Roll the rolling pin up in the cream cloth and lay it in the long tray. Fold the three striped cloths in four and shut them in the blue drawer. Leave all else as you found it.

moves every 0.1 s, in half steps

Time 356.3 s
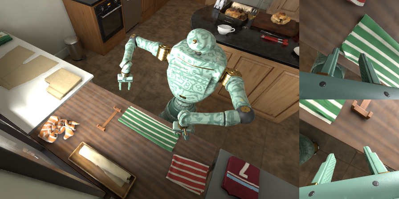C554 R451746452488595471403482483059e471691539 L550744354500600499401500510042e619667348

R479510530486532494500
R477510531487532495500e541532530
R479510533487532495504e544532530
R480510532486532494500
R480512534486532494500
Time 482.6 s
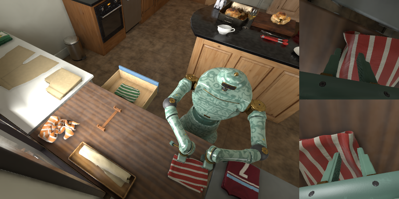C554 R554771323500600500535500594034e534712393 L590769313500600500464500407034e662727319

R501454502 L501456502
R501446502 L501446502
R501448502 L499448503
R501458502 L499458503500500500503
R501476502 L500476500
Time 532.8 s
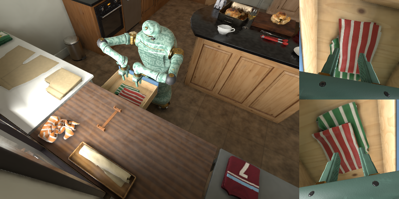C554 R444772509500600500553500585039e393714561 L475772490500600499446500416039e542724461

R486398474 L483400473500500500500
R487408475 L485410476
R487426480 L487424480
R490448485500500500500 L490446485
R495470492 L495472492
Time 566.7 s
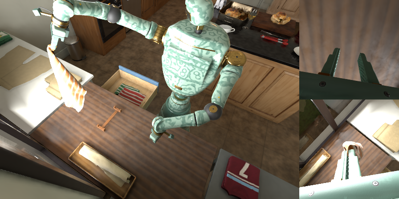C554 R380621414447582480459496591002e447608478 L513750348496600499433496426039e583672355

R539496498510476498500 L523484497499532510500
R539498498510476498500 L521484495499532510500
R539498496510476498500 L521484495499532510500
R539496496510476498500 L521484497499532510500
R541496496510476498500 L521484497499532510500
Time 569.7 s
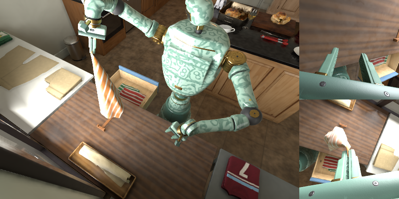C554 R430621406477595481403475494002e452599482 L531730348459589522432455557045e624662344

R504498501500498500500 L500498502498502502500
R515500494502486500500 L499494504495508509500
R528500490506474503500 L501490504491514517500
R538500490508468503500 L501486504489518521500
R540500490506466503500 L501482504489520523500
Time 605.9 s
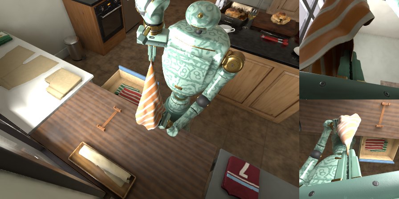C554 R501607378500600500402500522002e493581444 L506707380436429530543500590002e594716404

hold
hold
hold
hold
hold
hold
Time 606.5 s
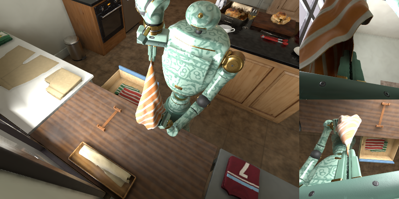C554 R501607378500600500402500522002e493581444 L506707380436429530543500590002e594716404

hold
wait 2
R500498500500510500500 L504500505499500498500
R498498501500518500500 L508498507497500495500
R499500503500526500500 L512498512497498493500
R499502503500532500500 L515498513496498491500
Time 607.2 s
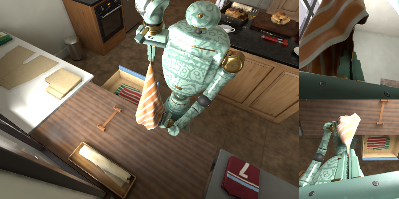C554 R501607378500600500406500533002e493581444 L507707381434432531543500590002e597718406

R497502504500534500500 L518498514495498489500
R497502504500534500500 L517496512495498489500
R497502504500536500500 L516496510496498491500
R497502504500536500500 L518494509496500491500
R497504504500534500500 L518494509496500491500
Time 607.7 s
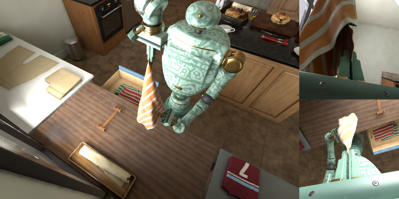C554 R500608379500600500419500559002e492581445 L511706384428439532541500591002e606720411

R497504504500534500500 L517494507496498491500
R495504504500536500500 L517494503496498491500
R494504505500536500500 L517492503496498491500
R493504503500534500500 L514492502496498491500
R495504503500534500500 L513494500496498491500
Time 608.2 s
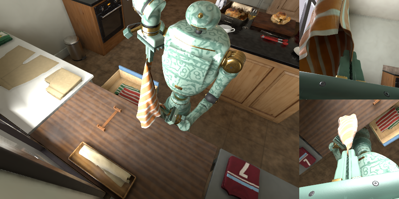C554 R499609380500600500445500584002e490581447 L516704385422448534540500592002e613722414

R495506504500534500500 L513492496493498490500
R495506504500534500500 L513492494495500489500
R494504505500534500500 L513492494495502489500
R494506505500534500500 L513492494494502487500
R495508507500534500500e494496512 L514492493494502487500
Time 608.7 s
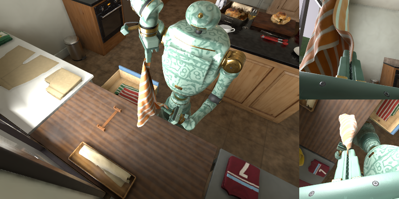C554 R497611381500600500471500596002e488581448 L519702384417457536540500592002e619722413

R495508507500534500500 L515490490494502487500
R493506508500536500500 L517488490493502486500
R492508506500534500500 L517488490493502486500
R493510508500534500500 L517488490494502487500
R491510509500534500500 L517488490494504487500
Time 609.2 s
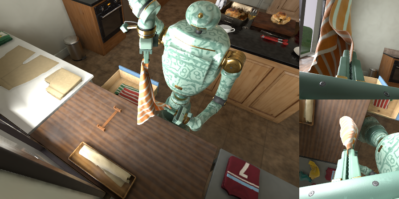C554 R495614383500600500506500600002e485580451 L524700381413471541542500591002e625721407

R491510509500534500500 L519486489494504487500
R491512509500536500500 L521486488494502487500
R491514509500536500500 L520486486494502487500
R491512509500532500500 L519486489494502487500
R494506505500520500500 L512490492496502491500
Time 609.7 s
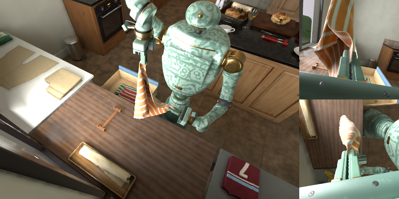C554 R492617385500600500537500593002e481581454 L529696377412484544545500589002e631718400

L505496497
R501500502
hold
hold
hold
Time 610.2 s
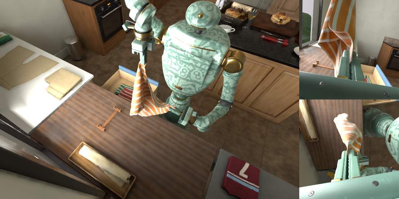C554 R492618385500600500540500592002e481581454 L529696377412486545545500589002e632718399

Re489508496
Re475520490
Re472526487
Re472528484
R501500502500502500500e475528485
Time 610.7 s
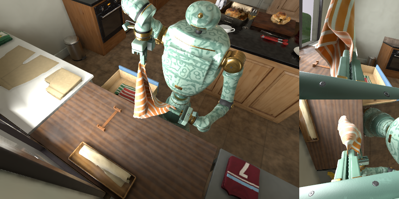C554 R492618385500600500540500592002e476586451 L529696377412486545545500589002e632718399

R496506506500514500500e475522494 L509494496496500497500
R494512510499526498500 L517488490494502492500
R492516511499532498500 L521484488494502487500
R489518510500534500500 L523484487493502486500
R489520510500536500500 L523484484491504482500
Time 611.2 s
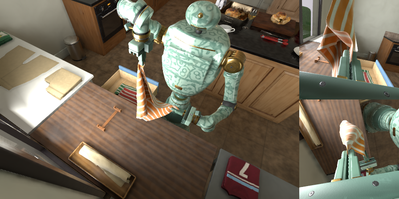C554 R490621387500600499559500581002e469590452 L533693374411495546546501589002e636715394

R490524511500536500500 L523484482489504481500
R488526512500534500500 L522484481489504481500
R489530514502534499500 L524482480489504481500
R487534515502534499500 L524480475489504481500
R489538514500534500500 L525480474489504481500
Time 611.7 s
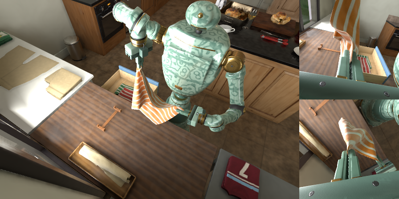C554 R488628390500600500580500560002e463595455 L539689370414514549549501587002e642707381

R486540513500536500500 L525480474488504479500
R487540515500534500500 L523480473488502479500
R487542515502534499500 L521480474489502481500e504464458
R487544515500536500500 L521480474489504481500
R486544513500536500500 L518484478489504481500
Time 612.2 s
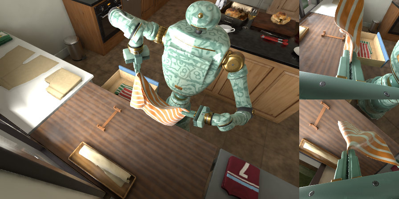C554 R484640394500600500596500528002e455603458 L546683362421537549553501585002e645697369

R488544512500534500500 L519484480488504479500
R488544512500534500500 L517486481489502481500
R488544512500536500500 L515488481489500481500
R488544512500534500500e472556502 L513488485490500483500
R488546512502532499500e465608479 L513488485490500483500
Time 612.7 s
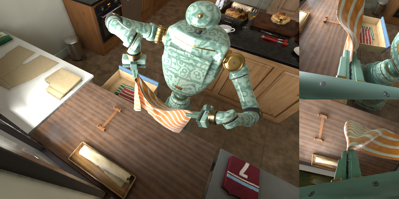C554 R481652397500600500600500497002e449613460 L550680357430555545554501584002e646686360

R486548513501534497500e469630473 L512490483490500483500
R487550511501536497500e481612483 L512490483490500483500e498480486
R488550512500536500500e491594491 L513490485488500484500e494466478
R488550512501536502500e497586493 L512490488487500482500
R488552512500536500500e497578504 L512490488489500481500
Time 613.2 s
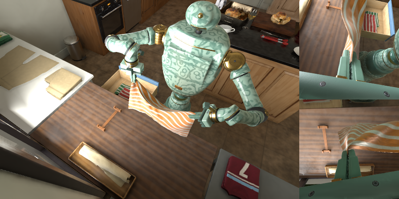C554 R477666400500600500594500465002e444643456 L553678353440570538554501584002e645676354

R489550510500534500500e501566506 L508492489490500483500
R490536507500524500500e501542506 L505494491491500486500
R495518503e503524501 L504496494494500492500
R498506501501502502500e499508503 L504498498
L503500501499500498500
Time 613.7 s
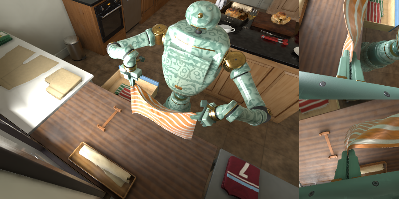C554 R475674401500600500586500449002e444653457 L554676351448578533554501584002e643671351

L503500501
hold
hold
hold
hold
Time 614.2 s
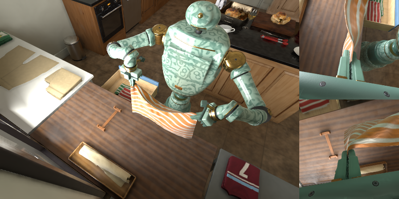C554 R475674401500600500586500449002e444653457 L554676351448579533554500584002e643670350

R500498500500502500500
hold
hold
hold
hold
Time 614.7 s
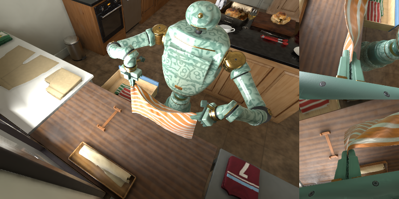C554 R475674401500600500586500449002e444652457 L554676351448579533554500584002e643671350

hold
hold
hold
hold
hold
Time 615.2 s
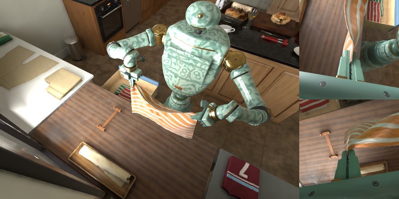C554 R475674401500600500586500449002e444652457 L554676351448579533554500584002e643671350

hold
hold
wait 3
R491500504500494500500 L492500502
R481502507500488500500 L486500502
R469506510500484500500 L478500504499500498500
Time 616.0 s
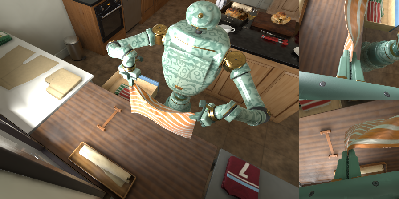C554 R472674402500600500589500454002e443652459 L552677351448579533554500584002e642671350

R464506513500482500500e489492532 L474500506
R462506514498480501500e487484537 L471500505
R464506513498478501500e489486537 L473500504497500499500
R464506513500478500500e490484534 L473500504
R461504512500480500500e491482533 L471502505499498498500
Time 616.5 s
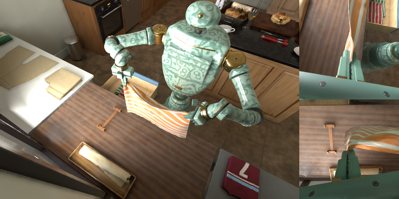C554 R462676405500600500596500472002e440649468 L545677352450580532554500584002e634671348

R461506512500480500500e492482530 L471502505
R463504511498480501500 L475500503499500498500
R471504509499484503500 L481502502
R483500506501490502500 L487498502
R493500503500494500500
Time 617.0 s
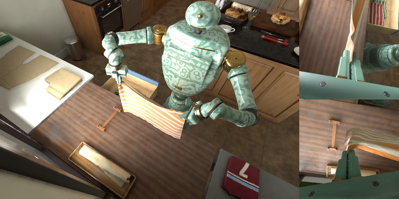C554 R455677407500600500599500485002e439647474 L539677353451581532554500584002e628671347

hold
R501500502
hold
hold
B500501500
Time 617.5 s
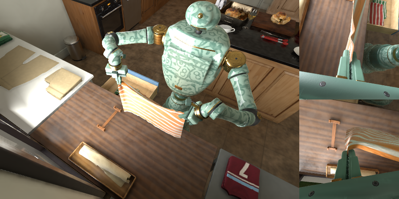C554 R455677407500600499599499486002e439647474 L539677353450581532554500584002e628671347

B501508500
B501520500
B502533500
L509500496 B503543500
B504548500
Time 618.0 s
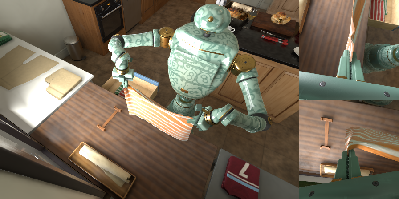C554 R467677398500600499599499486002e449647467 L552677344450581532554500584002e638671339

B504550500
B503546500
B502540500
L499498503 B502529500
B501517500
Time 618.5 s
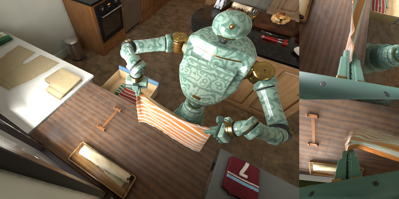C554 R485677386500600499599500486002e467647453 L569677331450580532554500584002e656671326

hold
hold
hold
hold
hold
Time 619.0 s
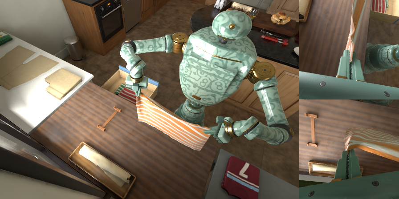C554 R484677386500600499599499485002e468647453 L568677331450581532554500584002e657671325

hold
hold
hold
hold
hold
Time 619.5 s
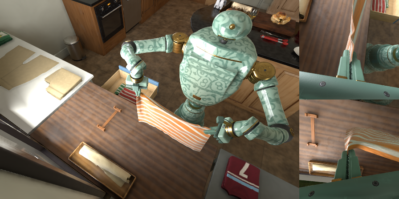C554 R484677386500600499599500486002e468647452 L568677331450581532554500584002e657671325

hold
hold
R501498502
Re499502498 L501498502e498504496
Le496506495
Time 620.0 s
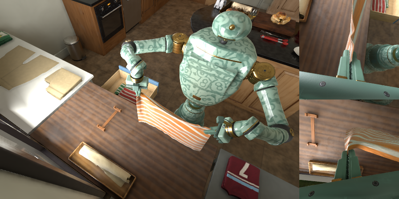C554 R484677386500600499599500486002e468647452 L569678331450581532554500584002e657671325

R500498500e498506496 L500498500e495508494
Re498506496 Le494508492
R501498502e497510495 Le493512490
Re497510495 Le493514490
Re497510495 L501496502e490514489
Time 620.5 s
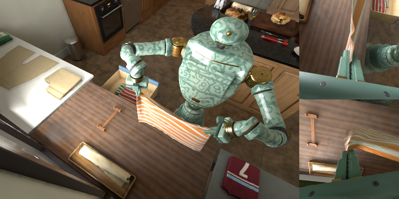C554 R484677386500600499599500486002e468649451 L568677331451581532554500584002e655674323

Re497512495 Le489516487
Re497514493 Le489518487
Re497512493 Le489516486
R503496501e497512493 Le487518486
Re497512493 L500498500e487518486
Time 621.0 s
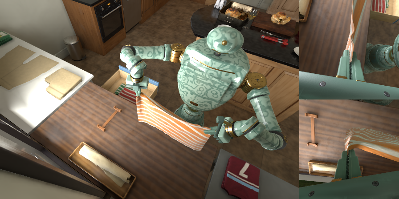C554 R484677386500600499599500485002e467653449 L568677331451581532554500584002e652679319

Re497512495 Le487516486
Re497512495 Le489516486
Re499512494 Le487518486
Re500510496 Le487518486
Re500510496 Le487516486
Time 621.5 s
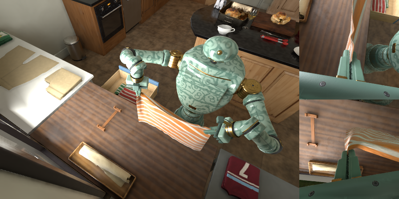C554 R484677386500600499599500485002e466656448 L568677331451581532554500584002e648683315

Re500510496 Le487516486
Re500510496 L500498500501500502500e487516486
R501500502e501510497 L500500500e487516486
Re503510496 Le485516487
Re503508496 Le483514488
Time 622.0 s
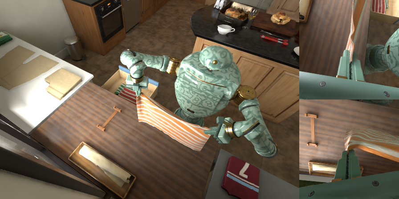C554 R484677386500600499599500485002e467658446 L568677331450581532554500584002e645687312

Re504504498 Le485512487
Re504504500 Le485512487
R503500501e505504502 Le487510491
Re504502500 L500500500e490508494
R501500502e503502501 Le493506495
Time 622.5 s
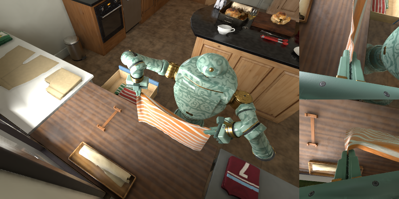C554 R484677386500600499599500485002e468659446 L568677331450581532554500584002e641690309

Re503504501 L501502502e496506495
R500502500 Le498504496
hold
hold
hold
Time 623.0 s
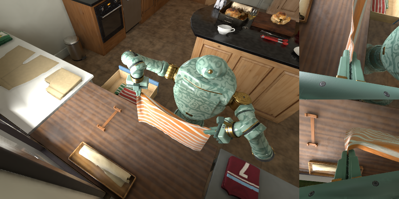C554 R484677386500600500599500485002e469660446 L568677331450581532555500584002e641690308

hold
hold
hold
E492496
E469485
E440471
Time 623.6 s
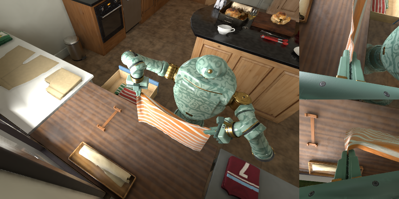C554 R484677386500600500599500485002e468660446 L568677331450581532555500584002e641691308

E421462
E422463
E446474
hold
hold
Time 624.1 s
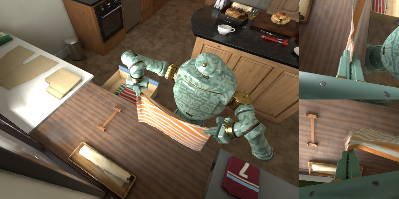C554 R484677386500600500599500485002e468660446 L568677331450581532555500584002e641691308

hold
hold
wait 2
R494500495 L495504493
R487502485 L491510483499498499500
R481506477499502501500e504496490 L486516474
